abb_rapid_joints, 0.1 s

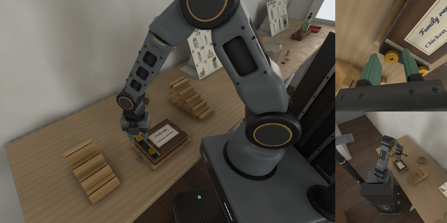R joints 30 30 120 0 30 75, 393 -196 932, 0 0 -100, -96 27 0, 42. Torso joints 575. Base. Camera 371 247 1445, -15 -73 -67, -98 21 -1
MoveAbsJ [30.4,29.7,120.1,-0.1,30.4,75.4], vmax, fine, tool0;
g_MoveTo 41.8;
Set_torso [575.0];
Set_base [0.0,0.0,0.0];

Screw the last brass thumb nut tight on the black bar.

MoveAbsJ [30.4,23.4,121.4,-0.2,32.5,75.6], vmax, fine, tool0;
